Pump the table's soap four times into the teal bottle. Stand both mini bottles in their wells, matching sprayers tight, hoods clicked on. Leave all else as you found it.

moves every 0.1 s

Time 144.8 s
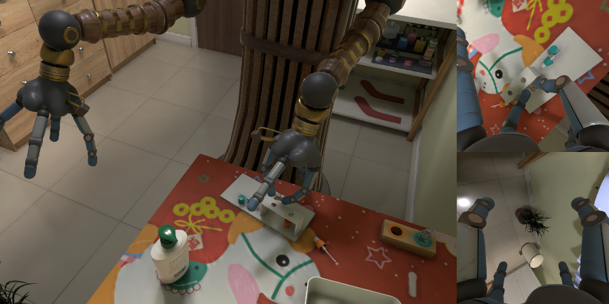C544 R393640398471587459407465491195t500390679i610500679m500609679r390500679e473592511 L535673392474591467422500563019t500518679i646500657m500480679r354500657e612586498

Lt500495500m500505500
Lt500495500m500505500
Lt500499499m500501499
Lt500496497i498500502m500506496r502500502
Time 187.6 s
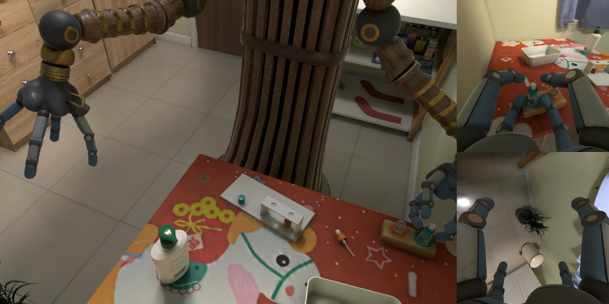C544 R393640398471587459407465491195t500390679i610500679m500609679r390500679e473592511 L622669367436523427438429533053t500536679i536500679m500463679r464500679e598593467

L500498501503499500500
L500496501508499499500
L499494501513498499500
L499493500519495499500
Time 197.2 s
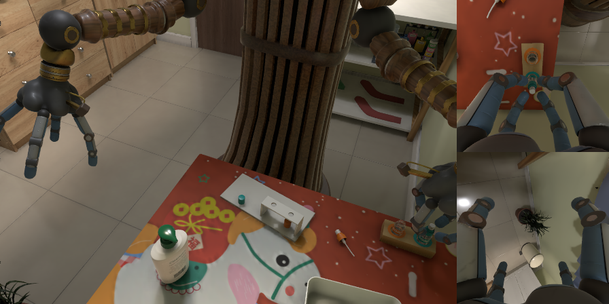C544 R393640398471587459407465491195t500390679i610500679m500609679r390500679e473592511 L620668365500600501464500593033t500526679i527500679m500473679r473500678e594593466

L500499501499453500500
L500499501499453500500
L500499501500452500500
L500499501500452500500
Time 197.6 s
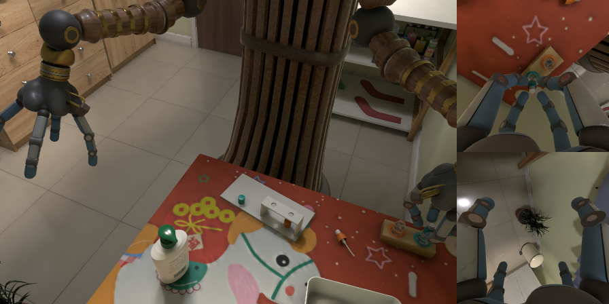C544 R393640398471587459407465491195t500390679i610500679m500609679r390500679e473592511 L620668365500600500407500536033t500526679i527500679m500473679r473500678e594593466

L500499501500453500500
L500499501500453500500
L500499501499453500500
L500499501499453500500t500496501i495500500m500504500r504500501
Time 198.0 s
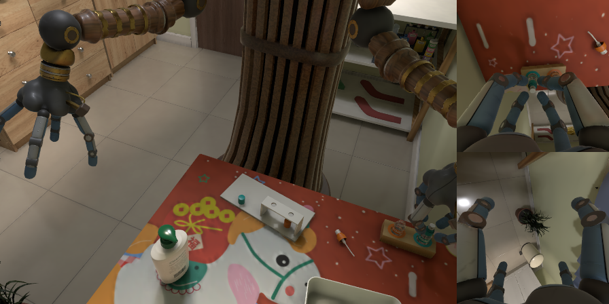C544 R393640398471587459407465491195t500390679i610500679m500609679r390500679e473592511 L620668365500600500406500465033t500526679i527500679m500473679r474500678e593593466

L500499501500452500500
L500499501500452500500t500499500i498500499m500502499r501500500
L499499501500453500500t500499499i498500499m500502499r502500499
L500500501500459500500t500495500i495500500m500504500r505500500
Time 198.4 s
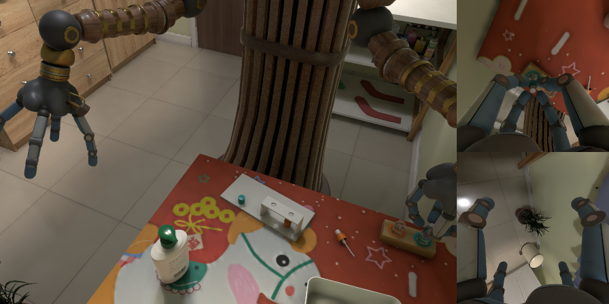C544 R393640398471587459407465491195t500390679i610500679m500609679r390500679e473592511 L620668365500600500453500412027t500523679i523500678m500477678r477500679e593593466

L500501501500477500500t500495500i496500500
L500502501t500495500i495500500m500504500r505500500
L500503501t500494500i495500500m500505500r506500500
L500504501t500497500i495500500m500505500r506500500
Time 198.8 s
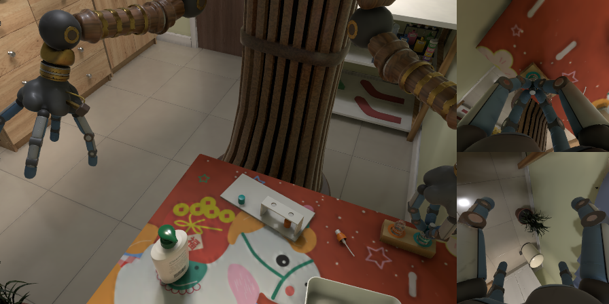C544 R393640398471587459407465491195t500390679i610500679m500609679r390500679e473592511 L620669365500600500465500407016t500517680i518499679m500481679r482500680e593593465

L500505502500500500500t500501500i500501500m500505500r501500500
L500507502500506500500t500496497i494501497m500506497r507500496
L500509502500524500500t500490495i487500493m500511493r513500492
L500509502500541500500t500486493i481500489m501517489r519499489
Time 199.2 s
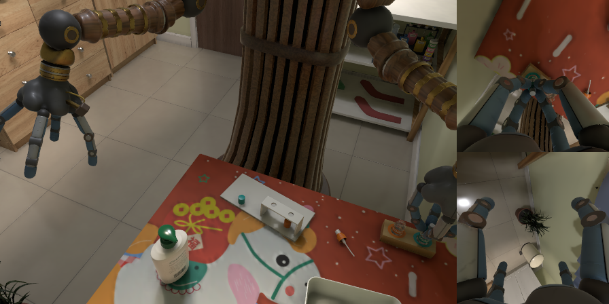C544 R393640398471587459407465491195t500390679i610500679m500609679r390500679e473592511 L620670365500600500443500418015t500517679i518499679m499482679r483501679e593593465

L500508502500548500500
L500508503501549500500m501517490
L501508503501549500500
L501507502500548500500
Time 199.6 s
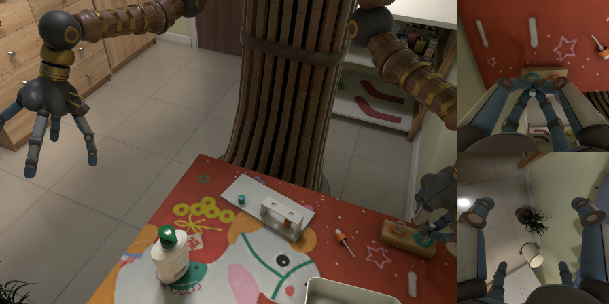C544 R393640398471587459407465491195t500390679i610500679m500609679r390500679e473592511 L620671365500600500403500478014t500516679i517499679m499482678r483500679e593593465

L501507502500548500500
L501507502501549500500
L501507502501549500500
L501507502500548500500
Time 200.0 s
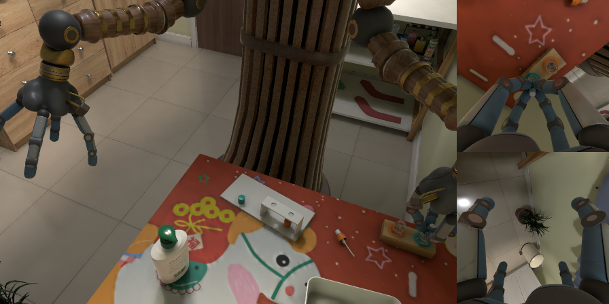C544 R393640398471587459407465491195t500390679i610500679m500609679r390500679e473592511 L620671365500600500413500549014t500516679i517499678m499482678r483500679e593593465

L501507502500548500500
L500507502501549500500
L500507502501549500500
L501507502500548500500
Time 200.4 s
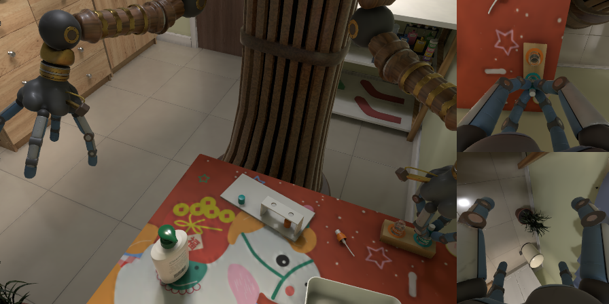C544 R393640398471587459407465491195t500390679i610500679m500609679r390500679e473592511 L620671365500600500468500595014t500516679i517498678m499482678r483500679e594593465

L500507502500548500500
L500507502501549500500
L500507502501549500500
L500508502500549500500
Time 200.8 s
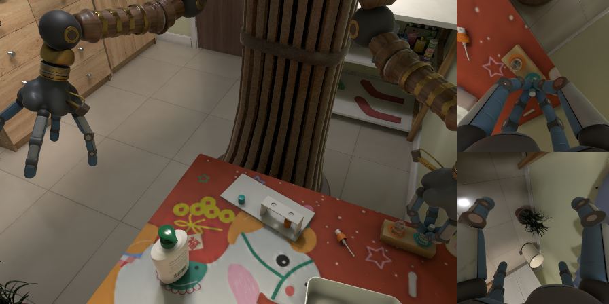C544 R393640398471587459407465491195t500390679i610500679m500609679r390500679e473592511 L620671365500600500540500592014t500516679i517498678m499482678r483500679e594593465

L500509502500549500500e505500501
L500511502501548500500
L500512503501548500500
L500513503500549500500
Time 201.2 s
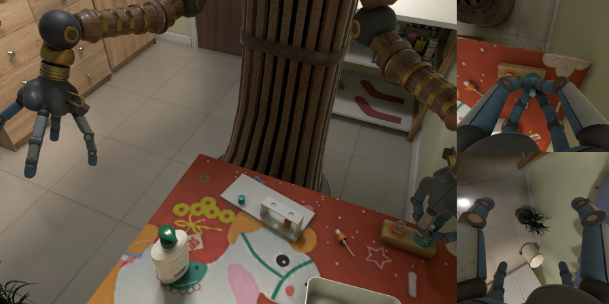C544 R393640398471587459407465491195t500390679i610500679m500609679r390500679e473592511 L620671365500600499591500542014t500516679i517499678m499482678r483501679e595593465

L500514503500549500500
L500515503501549500500
L500516503501549500500
L500516503501548501500
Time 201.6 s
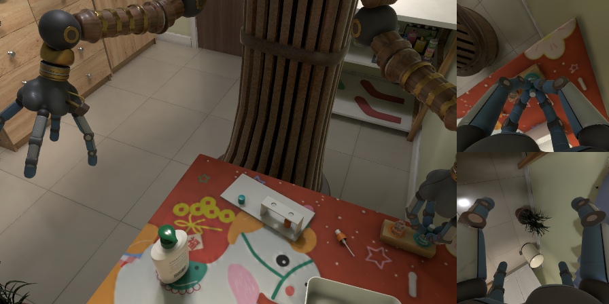C544 R393640398471587459407465491195t500390679i610500679m500609679r390500679e473592511 L620672365500600499595499469014t500516679i517499678m499483678r483501679e596593466

L500516503502548500500
L500516503501548500500
L500515504501547500500
L500515504501532500500
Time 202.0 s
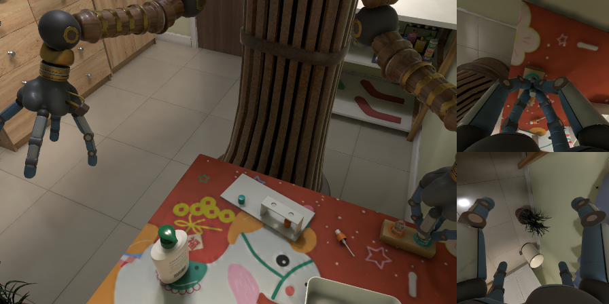C544 R393640398471587459407465491195t500390679i610500679m500609679r390500679e473592511 L620672364501600499559499419014t500516679i517499678m500483678r484501678e597593466

hold
L501515504501503501500
hold
hold
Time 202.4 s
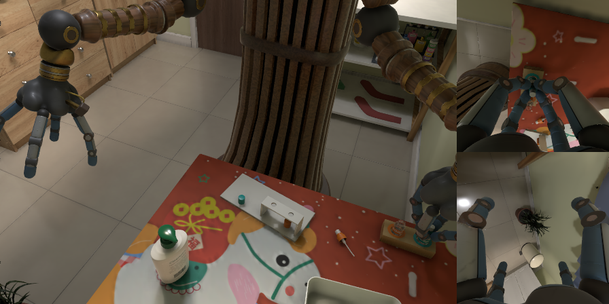C544 R393640398471587459407465491195t500390679i610500679m500609679r390500679e473592511 L620672364500600499550499413014t500516679i517498678m499483678r484501678e597593466

L500503504t500489494i485502492m501515493r515499492
L500493504t500495498i493501497m500506497r507499497
L501491502501500500500t500501500i500499500m500500499r500501500
L501491501500497500500i501499500m500500499r500501500
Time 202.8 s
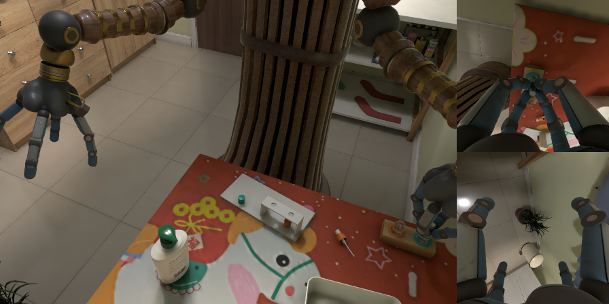C544 R393640398471587460407465491195t500390679i610500679m500609679r390500679e473592511 L620669365500600500550500414017t500518680i518498679m499481678r482501679e597593467

L500495502500480500500t500502499i501499499m500499499r499501499
L500498502500463500500t500502499i502500499m500499499r499500499
L500499501500456500500t500505499i504500499m500496499r496500499
L500499500500454500500t500508500i508501500m501492500r491500499
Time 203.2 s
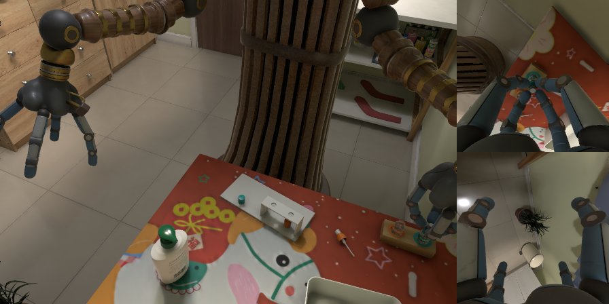C544 R393640398471587459407465491195t500390679i610500679m500609679r390500679e473592511 L620668365500600500584500446021t500521678i520498678m499480677r481501679e597593467

L500500500500454500500m501493501r492499500
L500500501500454500500i504501501m501496502r495499501
L499499502500454501500t500501500i501501501m500499501
L500499502500454500500
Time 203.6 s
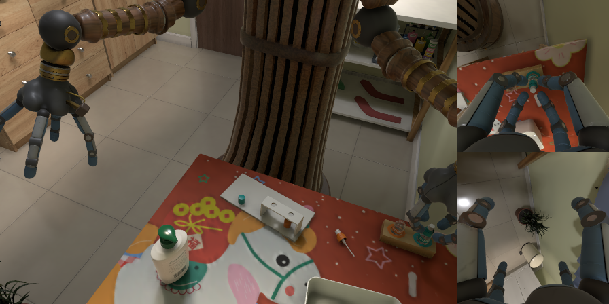C544 R393640398471587459407465491195t500390679i610500679m500609679r390500679e473592511 L620668365500600500599500514034t500527679i527499679m500473679r473500679e596593467

L500500501500454500500
L500500500500454500500
L500499501500454500500t500495500i496500500m500505500r505500500
L500499501500454500500t500497499i495500498m500505498r505500498
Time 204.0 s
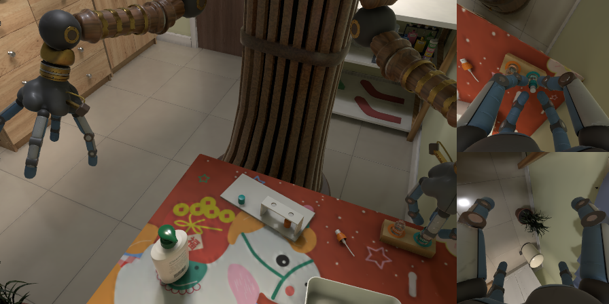C544 R393640398471587459407465491195t500390679i610500679m500609679r390500679e473592511 L620668365500600500559500581030t500525679i525500679m500475679r475500679e595593466

L501500502500454500500t500497500i496500500m500504500r504500500
L500500501500454500500t500497499i494500498m500505498r506500498
L500500501500462500500t500497501i498500501m500502501r503500501
L500501501500480500500t500496500i496500500m500504500r504500500
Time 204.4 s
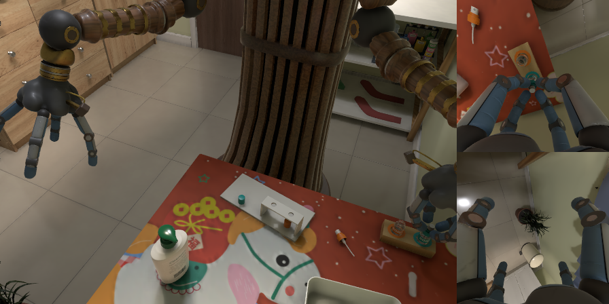C544 R393640398471587459407465491195t500390679i610500679m500609679r390500679e473592511 L620668365500600500502500600022t500521679i520500678m500479678r480500678e594593466

L500503501t500497501i497500501m500503501r503500501
L500503501t500495500i495500500m500504500r505500500
L500504501t500495500i495500500m500505500r505500500
L500505501t500495500i499500500m500505500r506500500
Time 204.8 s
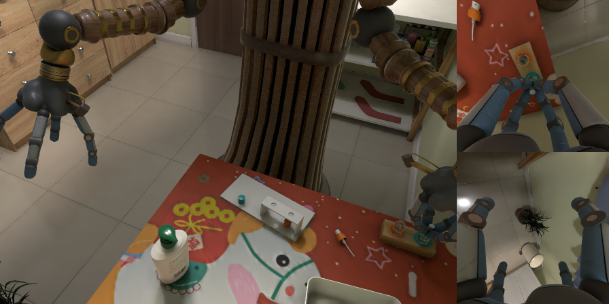C544 R393640398471587459407465491195t500390679i610500679m500609679r390500679e473592511 L620670365500600500500500600014t500517679i517500680m500483679r484501680e594593466

L500506502500507500500t500499499i497500498m500502499r503500498
L500508502500525500500t500495497i491500495m501507496r509499495
L500510502500541500500
L500510502500547500500i492501496
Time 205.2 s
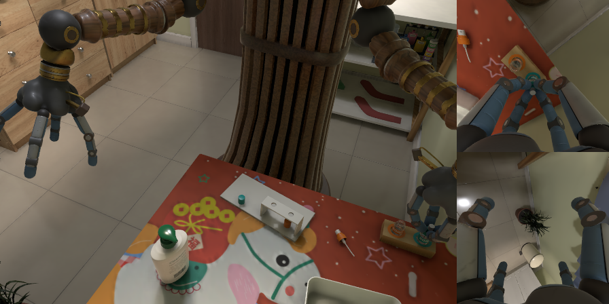C544 R393640398471587459407465491195t500390679i610500679m500609679r390500679e473592511 L620670365500600499542500591013t500516679i516498678m497484678r484503679e594593466

L500511502501547500500m503506497r508497496
L501513502501547500500
L501514502501547500500
L501514502501547500500
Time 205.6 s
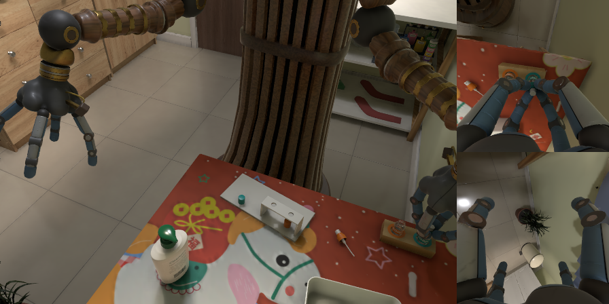C544 R393640398471587459407465491195t500390679i610500679m500609679r390500679e473592511 L620671365500600499591500542014t500517679i516496678m495484677r484505679e595593466

L501515502501548500500t500494496i491504496m505508496r510495495
L501515503501548500500t500493496i490505496m506509496r511494495
L500516503501547500500t500492496i489505495m506510496r512494494
L500516503501547501500t500491495i488505494m507511495r513493493
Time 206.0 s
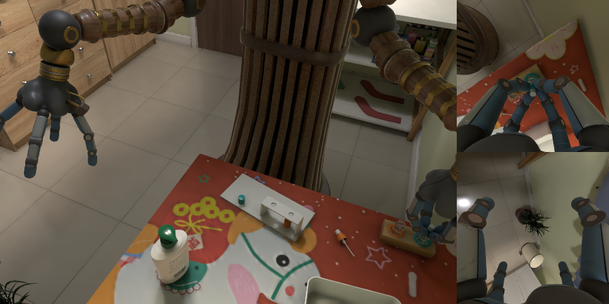C544 R393640398471587459407465491195t500390679i610500679m500609679r390500679e473592511 L620671365501600499598499481013t500517678i515494677m492485677r485508678e595593466

L501515503501547501500t500490495i487506494m508512495r514492493
L501514503501548500500i487508494m509512495e505500501
L500513503501548500500t500488494i486510494m510512494r513490494
L500513503501534500500i486511494m511512494r514489494
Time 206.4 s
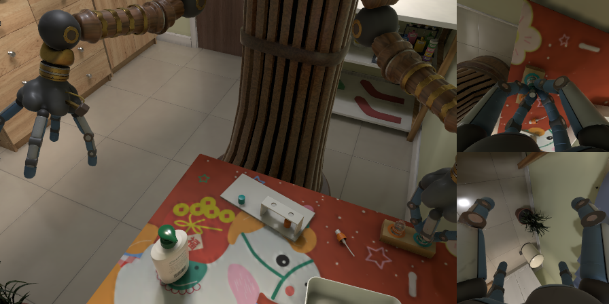C544 R393640398471587459407465491195t500390679i610500679m500609679r390500679e473592511 L620672364500600500556500417008t500517679i513487675m489489674r490512674e596593465

L501512503500514500500
hold
hold
L501500504501501500500t500492496i491504496m504507497r507496496
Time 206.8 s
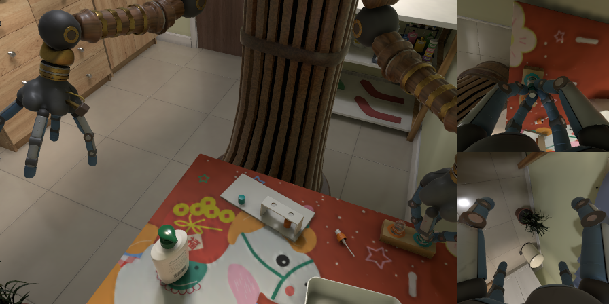C544 R393640398471587459407465491195t500390679i610500679m500609679r390500679e473592511 L620672365500600499551499414008t500517679i512487675m488490674r490513675e597593466

L501490504t500498499i498502499m502502499r502498499
L501489502t500500499i500500499m500500499r500500499
L500490500500497500500t500501500i501500499m500499499r499500500
L500495501500480500500t500501499i501501499m500499499r499500499
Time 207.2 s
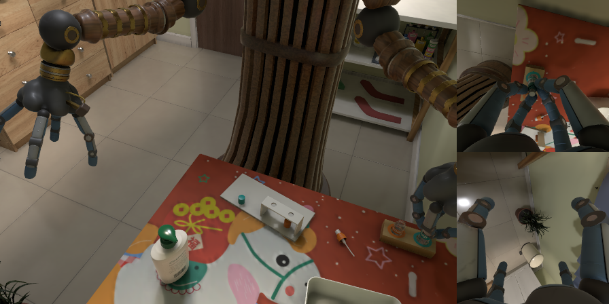C544 R393640398471587459407465491195t500390679i610500679m500609679r390500679e473592511 L620669365500600500552500415012t500519679i514486676m487488674r488513676e597593467

L500498501500463500500t500502499i502501499m501498499r499499499
L500499501500456500500t500505499i508504501m504492501r492496500
L499499501500454500500t500506500i511508503m508487504r489496502
L500500501500454500500i510510503m509489504r489496503
